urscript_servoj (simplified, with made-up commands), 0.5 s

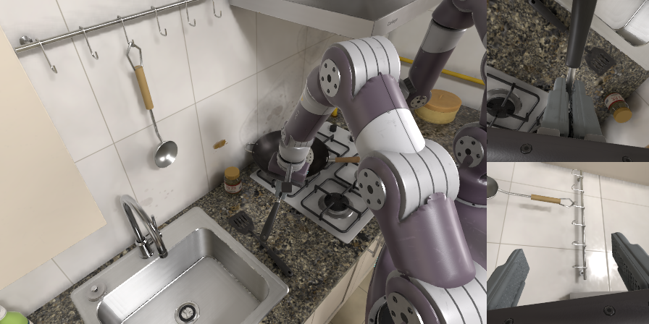R joints 39 10 32 128 -77 -98 77, 418 -200 565, 76 62 17, -35 18 92, 94. L joints -35 49 -3 105 -13 22 -28, 441 -52 291, 16 -1 -99, 95 27 15, 8. Torso joints 985. Camera 137 466 946, 48 -57 -67, -79 -62 -4
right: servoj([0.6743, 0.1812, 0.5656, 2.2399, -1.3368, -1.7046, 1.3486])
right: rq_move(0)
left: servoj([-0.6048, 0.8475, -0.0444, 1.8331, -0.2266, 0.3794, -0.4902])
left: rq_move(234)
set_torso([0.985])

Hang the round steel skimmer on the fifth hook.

left: servoj([-0.5687, 0.7165, -0.0822, 1.8693, -0.3232, 0.4138, -0.8111])
left: rq_move(255)
